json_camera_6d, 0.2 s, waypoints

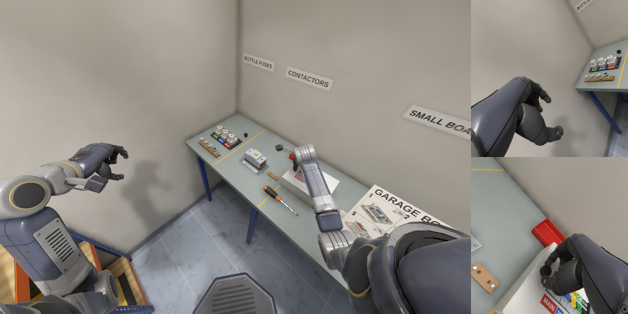R 303 49 805, 3 66 75, 52 -65 55, 7, tips 11 30 124, 17 62 125, 7 44 64, -10 41 58, -21 40 52. L -345 26 487, 0 33 94, 0 94 -33, 32, tips 15 -15 125, 15 -78 126, 7 -44 74, -10 -40 66, -22 -39 59. Base. Camera 725, 0 -67 -74
{"right": {"position": [0.303, 0.049, 0.805], "rotation": [-0.855, -0.374, 0.358, 0.517, -0.653, 0.554], "gripper": 0.007, "thumb": [0.011, 0.030, 0.124], "index": [0.017, 0.062, 0.125], "middle": [0.007, 0.044, 0.064], "ring": [-0.010, 0.041, 0.058], "little": [-0.021, 0.040, 0.052]}, "left": {"position": [-0.345, 0.026, 0.487], "rotation": [1.000, 0.000, 0.001, 0.000, 0.943, -0.334], "gripper": 0.032, "thumb": [0.015, -0.015, 0.125], "index": [0.015, -0.078, 0.126], "middle": [0.007, -0.044, 0.074], "ring": [-0.010, -0.040, 0.066], "little": [-0.022, -0.039, 0.059]}, "base": [0.000, 0.000, 0.000]}

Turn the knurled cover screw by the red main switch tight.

{"right": {"position": [0.304, 0.046, 0.801], "rotation": [-0.885, -0.335, 0.323, 0.464, -0.674, 0.574], "gripper": 0.009, "thumb": [0.011, 0.028, 0.124], "index": [0.017, 0.064, 0.125], "middle": [0.007, 0.044, 0.066], "ring": [-0.010, 0.041, 0.059], "little": [-0.021, 0.040, 0.053]}, "left": {"position": [-0.345, 0.026, 0.487], "rotation": [1.000, 0.001, 0.001, 0.000, 0.943, -0.334], "gripper": 0.031, "thumb": [0.015, -0.015, 0.124], "index": [0.015, -0.078, 0.126], "middle": [0.007, -0.044, 0.074], "ring": [-0.010, -0.040, 0.066], "little": [-0.021, -0.039, 0.059]}, "base": [0.000, 0.000, 0.000]}
